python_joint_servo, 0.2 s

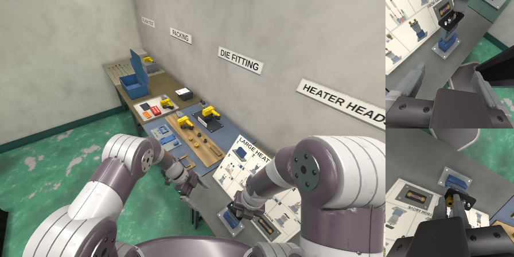R joints 0 -11 42 134 3 14 -166, 247 -187 169, 1 1 -100, 31 95 2, 16. L joints -14 7 66 81 58 54 -148, 317 -32 151, -29 -63 -72, -91 42 0, 94. Torso joints 747. Base. Camera 24 1 828, 73 1 -69, 1 -100 0
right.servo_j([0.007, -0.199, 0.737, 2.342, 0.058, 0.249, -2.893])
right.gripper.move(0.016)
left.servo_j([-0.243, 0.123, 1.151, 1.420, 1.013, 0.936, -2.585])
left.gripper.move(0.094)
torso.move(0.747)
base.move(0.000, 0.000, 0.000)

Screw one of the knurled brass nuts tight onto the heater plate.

right.servo_j([0.010, -0.201, 0.736, 2.344, 0.061, 0.249, -2.897])
right.gripper.move(0.000)
